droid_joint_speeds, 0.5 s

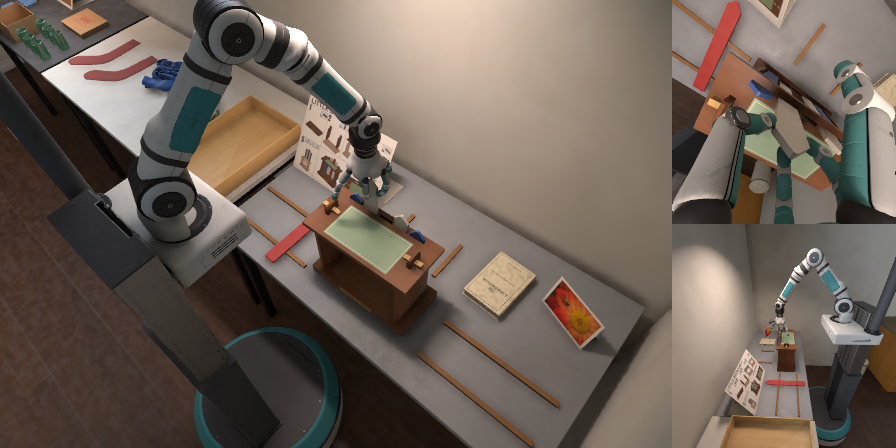R joints 20 33 115 1 32 87, 509 -163 379, 1 0 -100, -31 -95 -1, 36, tips 0 -28 147, 89 -29 145, 18 26 147, -11 15 143, -89 -29 145. Torso joints 972. Base. Camera -127 -747 1365, 39 46 -79, 67 -73 -9

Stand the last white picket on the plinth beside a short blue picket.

[0.00, 0.17, -0.03, 0.00, -0.14, 0.00, 0.87, 0.000, 0.000, 0.000, 0.000, 0.000, 0.000, 0.000, 0.000, 0.000, 0.000, 0.000, 0.000, 0.000, 0.000, 0.000, 0.000, 0.000, 0.000, 0.000]
